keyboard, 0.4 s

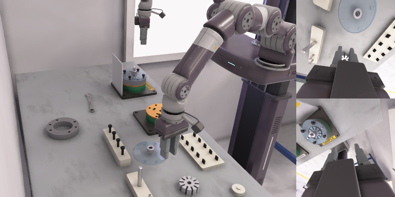R 1 473 1494, 0 100 0, -8 0 100, 56. L 96 591 758, 0 100 -1, 79 1 62, 24. Base. Camera 1527, 3 47 88, 100 -6 0

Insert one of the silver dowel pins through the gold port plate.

R> d1 w3 L> d1 r2 w3 B 15 19 0.0
